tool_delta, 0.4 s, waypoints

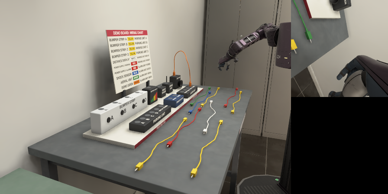R 559 264 1743, 29 82 49, -92 11 37, 16, tips 12 19 104, 13 59 106, 6 37 62, -8 33 55, -18 33 50. Base. Camera 396, 0 26 97, 100 1 0

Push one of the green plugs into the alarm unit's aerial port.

R503500495500500500499t500500500i500500500m500499500r500500499l500500499 B539565500
